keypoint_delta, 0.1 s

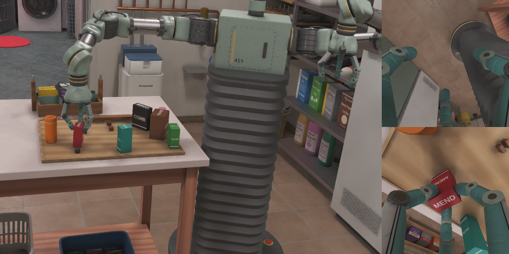R -335 677 1642, 1 100 0, 86 -1 50, 32, tips 0 -21 147, 22 13 147, -22 15 149. L 519 434 1623, 0 100 0, -98 0 -22, 92, tips 0 53 146, 47 -27 147, -46 -27 147. Base. Camera 1648, 3 37 93, 100 -8 0

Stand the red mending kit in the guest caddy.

R496462520511500509488500491t500507497i497496499m503496499 L500500500505500502496500500t500499500i500500500m500500500
